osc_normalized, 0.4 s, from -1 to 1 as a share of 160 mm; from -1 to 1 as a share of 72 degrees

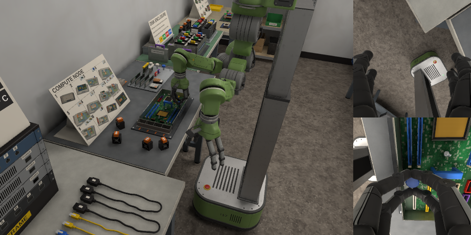R 364 124 57, -4 0 -100, 100 2 -4, 0, tips 18 -7 145, 18 5 145, -18 6 146, -18 -5 145. L 115 607 179, 0 0 -100, 81 -58 0, 126, tips 18 74 147, 18 -74 147, -18 -74 147, -18 74 147. Base. Camera -8 1360 863, 24 -78 -58, -94 -33 4

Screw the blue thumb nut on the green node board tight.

[0.000, 0.000, 0.004, 0.000, 0.000, 0.000, 0.79, -0.001, -0.011, 0.007, 0.000, 0.027, 0.005, 0.000, 0.022, 0.005, 0.000, -0.014, 0.007, 0.000, 0.000, 0.000, 0.000, 0.000, 0.000, -1.00, 0.000, 0.000, 0.000, 0.000, 0.000, 0.000, 0.000, 0.000, 0.000, 0.000, 0.000, 0.000, 0.000, 0.000, 0.000]
